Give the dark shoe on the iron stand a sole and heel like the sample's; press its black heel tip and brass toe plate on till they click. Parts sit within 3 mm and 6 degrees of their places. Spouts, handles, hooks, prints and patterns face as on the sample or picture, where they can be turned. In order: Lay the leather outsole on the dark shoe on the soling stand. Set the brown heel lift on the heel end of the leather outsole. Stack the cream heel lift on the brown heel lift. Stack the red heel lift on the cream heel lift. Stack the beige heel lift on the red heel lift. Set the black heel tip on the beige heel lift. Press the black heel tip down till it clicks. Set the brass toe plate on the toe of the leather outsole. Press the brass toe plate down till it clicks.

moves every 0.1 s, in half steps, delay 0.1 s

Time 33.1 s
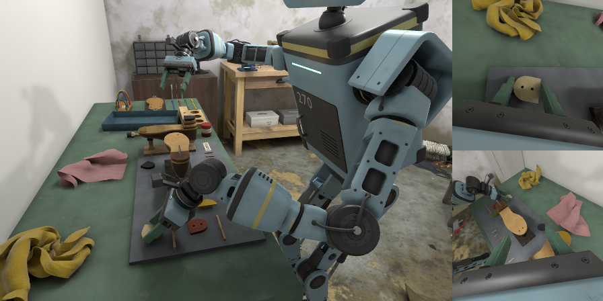C526 R452559491481567428403500526071e514536588 L453617381432573499499500600052e563595359

hold
hold
L500482500
L498458499
L498436499501498498500
L500422500501496498500
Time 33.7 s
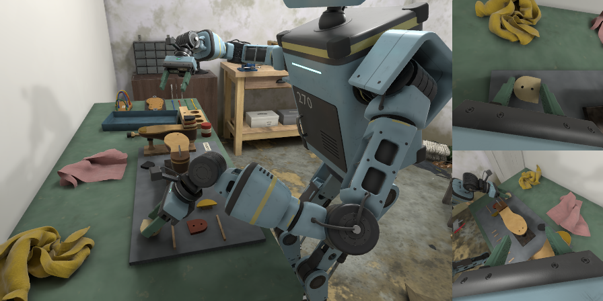C526 R452559491481567428403500526071e514536588 L453611380432573499499500600052e562593358

L500410500500494500500
L504406505500492500500
L512412524500490500500
L522422541500490500500e465476504
L532436558500490500500e464464491
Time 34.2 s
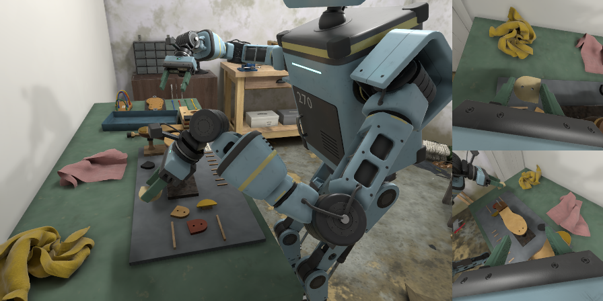C526 R452559491481567428403500526071e514536588 L455587384432573494491500600052e553587357

L540450571500490500500e465454484
L545466577500490500500e464452488
L547476581501490498500e460450498
L549482583501490498500e455450507
L546486583501492498500e453450517
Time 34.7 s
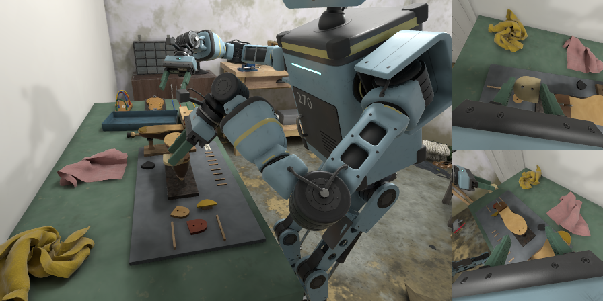C526 R452559491481567428403500526071e513536588 L467576404433573487481500598052e543575355

L543490576501492498500e452454525
L539490566501492498500e457458528
L529494551e465464524
L520494537500498500500e474468518
L513498522500498500500e483476510
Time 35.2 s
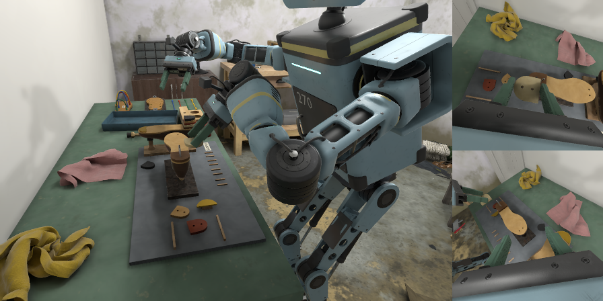C526 R452559491481567428403500526071e514536588 L477574422434573483475500597052e531563361

L506498512e490482503
L502500504
hold
hold
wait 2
L480504503e494484501
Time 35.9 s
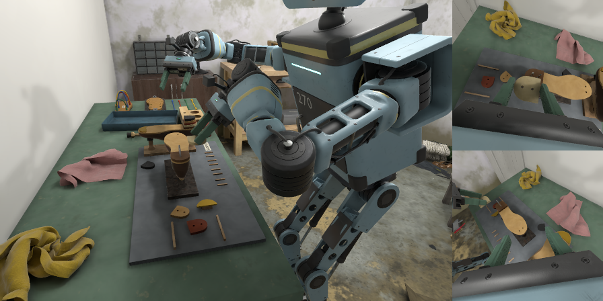C526 R452559491481567428403500526071e513536588 L479573424434573483474500597052e529559362

L461508506e489468502
L449508509e485456504
L447510511e484452505
L461514509e488466503
L480516503e494484501
